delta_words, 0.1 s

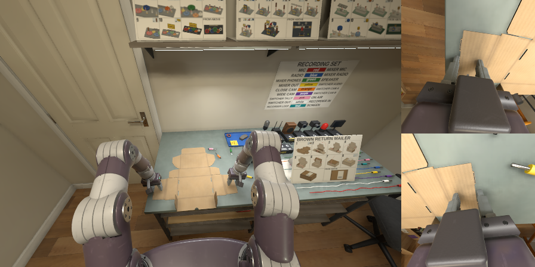R 202 773 449, -10 99 -1, 99 10 7, 42. L -264 773 412, 11 99 1, 99 -11 9, 41. Base. Head -5 40. Camera 789, 0 64 77, 100 0 0

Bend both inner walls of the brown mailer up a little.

R left 6 away 1 tipleft 1 close 1 L right 5 up 1 away 1 tipright 1 close 1 B500500500
